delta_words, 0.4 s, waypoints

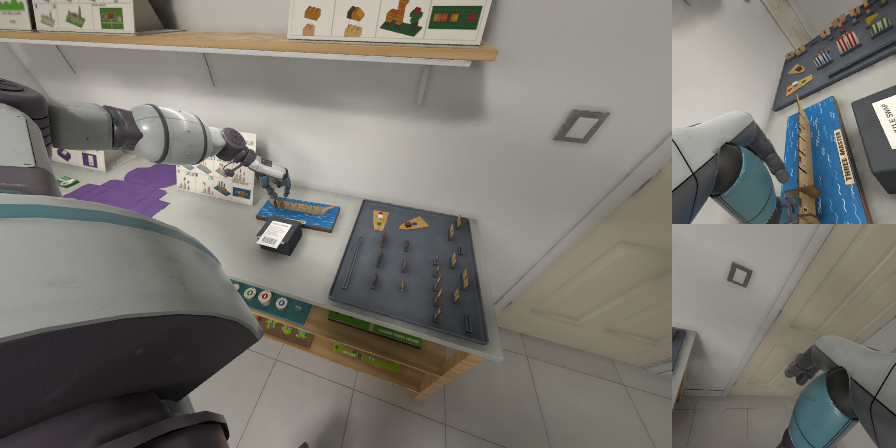R 556 144 94, 0 100 0, 74 0 68, 119, tips 21 -14 152, 30 130 154, 6 130 155. L -225 540 739, 5 99 14, -99 7 -14, 10, tips 22 -36 153, 24 -79 155, 9 -54 92. Base. Head 48 44. Camera 640, 0 69 72, 100 0 0

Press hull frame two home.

R right 0 L left 10 down 1 near 10 tipnear 9 ccw 11 tipleft 6 close 1t500500500m500500500 B500500500
